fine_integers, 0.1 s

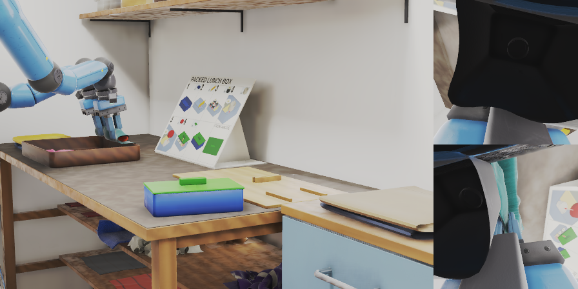R 592 112 77, 19 -2 -98, 98 -6 19, 15. L 599 227 77, 26 -1 -96, -96 6 -26, 11. Base. Camera -420 -2020 344, 55 83 -13, 83 -55 -1
59181,11226,7654,21826,20446,1953,1508,59853,22740,7720,-20132,21460,-2815,1058,0,0,0

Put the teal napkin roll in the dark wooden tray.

58851,11227,6619,21895,20502,1924,998,59526,22753,6685,-20218,21528,-2778,775,-1,-2,0
